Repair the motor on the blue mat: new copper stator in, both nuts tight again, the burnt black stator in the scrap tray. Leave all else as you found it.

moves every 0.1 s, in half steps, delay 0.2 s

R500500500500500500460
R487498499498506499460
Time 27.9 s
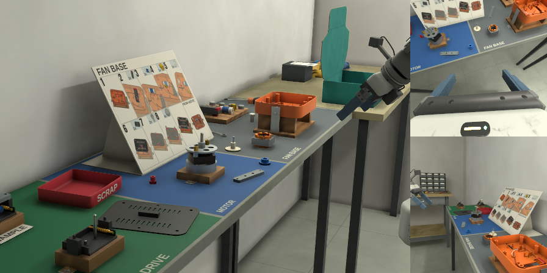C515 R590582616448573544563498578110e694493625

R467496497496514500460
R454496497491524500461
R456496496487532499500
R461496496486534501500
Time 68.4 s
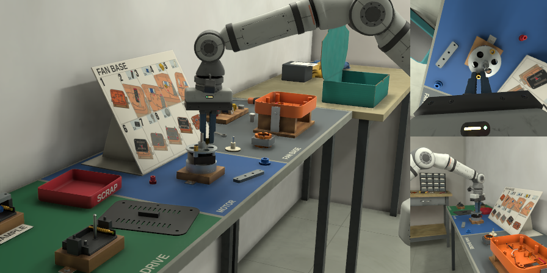C515 R504604621500600500405500470009e595522617

R502500501500392500500
R500500500501394498500
R500500500500394500500
R502500501500392500500
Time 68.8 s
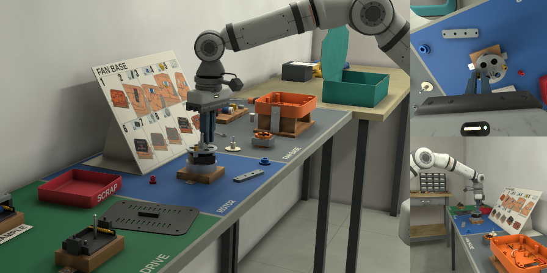C515 R504604621499600500453500412009e595522617

R500500500500392500500
R502498501500394500500
R502498501500394500500
R502498501500394500500
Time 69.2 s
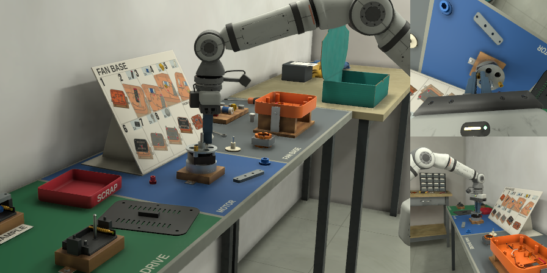C515 R504604621500600500529500404009e595522617

R502498501500394500500
R502498501500392500500
R502496501500392500500
R502496501500394500500
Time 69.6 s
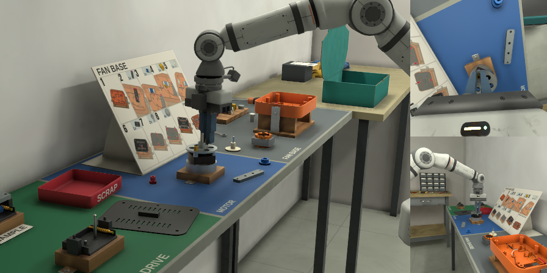C515 R504604621500600500587500451009e595522617

R502496501500394500500
R502494501500394500500
R502494501500394500500
R502494501500392500500
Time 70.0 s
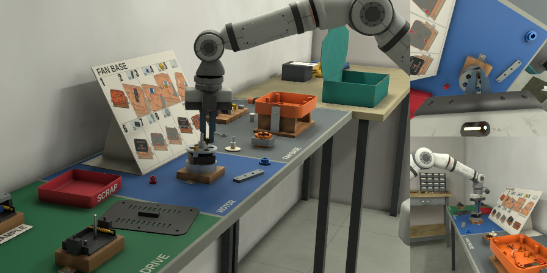C515 R504604621500600500596500526009e595522617

R502492501500396500500
R502492501500412500500
R502492501500434500500
R502492501500464500500
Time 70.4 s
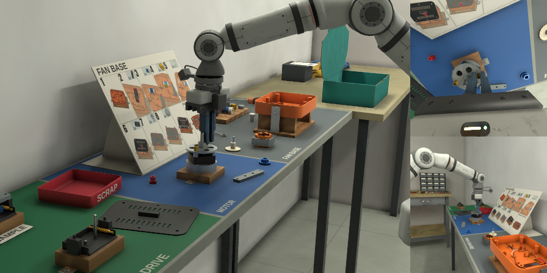C515 R504604621500600500552500585009e595522617

hold
hold
R502496501
R502498501500500500510
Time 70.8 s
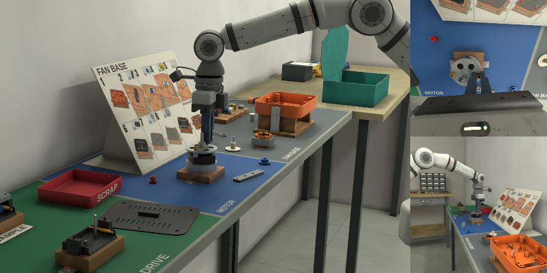C515 R504604621500600500532500595009e595522617

R502500501500500500507
hold
hold
R500498500500510500500
R498498499500548500500
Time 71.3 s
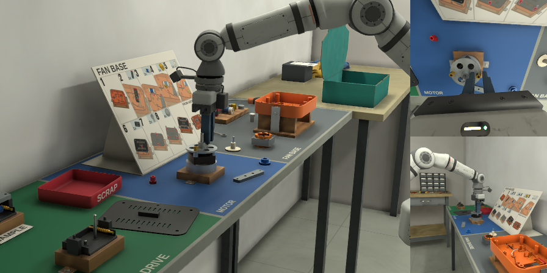C515 R505604622500600500531500595016e595522617

R498498499500588500500
R501500498500610500500
R501500498500616500500
R500500500500616500500
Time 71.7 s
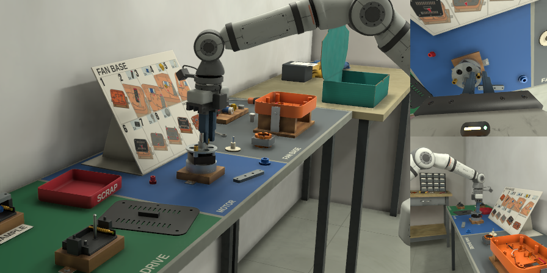C515 R504604621500600500575500566016e595522617

R500500500500616500500
R502500501500616500500
R500498500500614500500
R500500500501614498500
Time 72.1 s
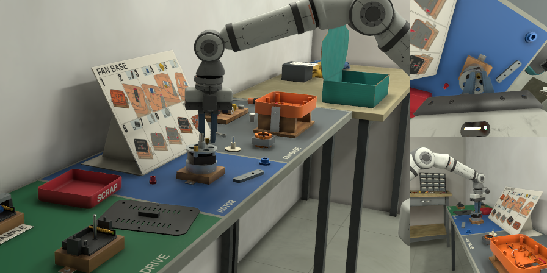C515 R505604621499600500597500477016e595522617

R500500500501616498500
R500500500500616500500
R500498500500616500500
R500498500500616500500
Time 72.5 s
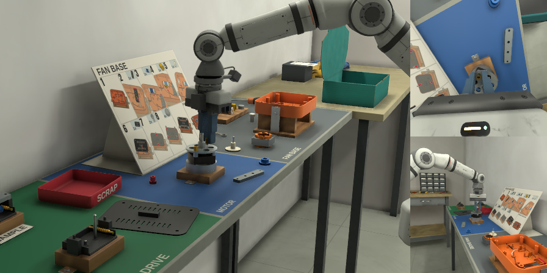C515 R504604621500600500557500418016e595522617

R500500500500614500500
R500500500500614500500
R500500500500616500500
R500500500500616500500
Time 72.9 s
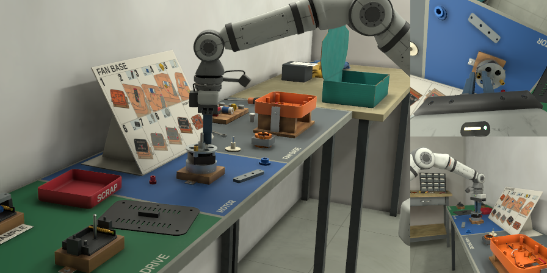C515 R504604621500600500478500402016e595523617

R503498499500616500500
R503498499500616500500
R500500500500614500500
R500500500500614500500
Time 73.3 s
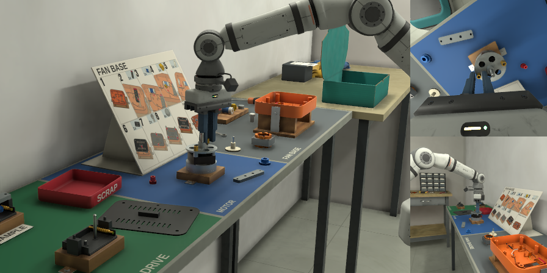C515 R505603621500600500413500452016e595522617

R500500500500616500500
R500498500500616500500
R500500500500612500500
R500500500501592498500
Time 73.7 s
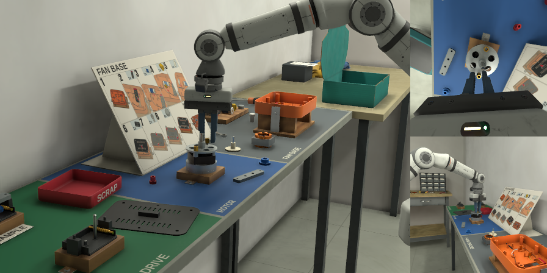C515 R505604621500600500405500532016e595522617

R500500500500568500500
R500500500500538500500
hold
hold
